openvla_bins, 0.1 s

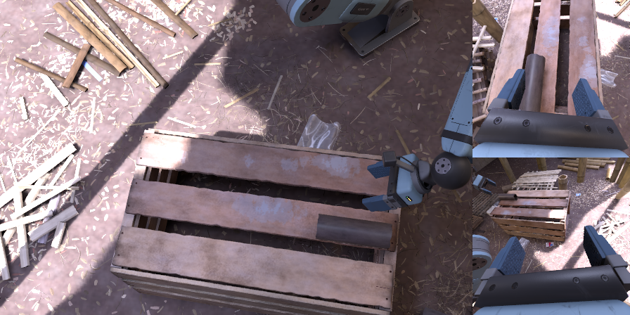R -253 -542 1499, 13 99 -8, -99 13 4, 94. L 294 64 1389, -74 23 63, 23 -79 56, 76. Camera 1786, -12 -38 -92

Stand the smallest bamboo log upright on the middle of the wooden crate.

128 128 128 128 128 128 255 134 144 133 124 135 121 206
